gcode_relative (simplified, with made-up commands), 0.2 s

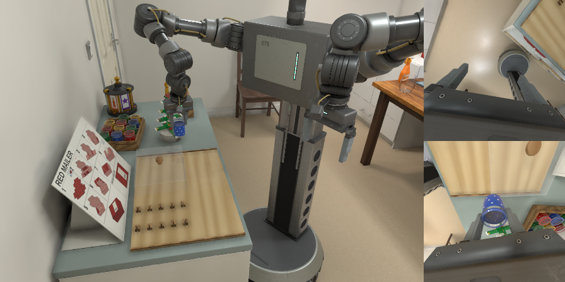R 387 -298 180, -8 -19 -98, 92 -40 0, 48. L 408 352 358, 0 0 -100, -19 -98 0, 110. Base. Camera 1099 646 801, -59 -62 -52, -72 70 -1

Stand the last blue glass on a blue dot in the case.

T1 G91 G1 X22.2 Y-43.7 Z0.5 A0.0 B0.2 C2.8 S42.1
